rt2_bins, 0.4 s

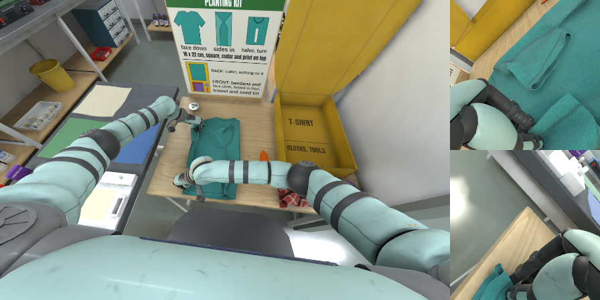R 269 199 794, 0 2 -100, 3 100 2, 0, tips 12 31 105, 18 43 106, 4 42 106. L 559 202 796, 2 -5 -100, -33 94 -6, 0, tips 13 -32 105, 17 -44 106, 4 -42 106. Base. Head 7 55. Camera 97 10 1416, 51 7 -86, 12 -99 -1

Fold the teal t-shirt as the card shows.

0 128 128 130 128 128 128 255 128 128 128 128 128 128 128 128 128 128 128 138 128 126 128 255 128 128 128 128 128 128 128 129 128 128 128 128 128 128
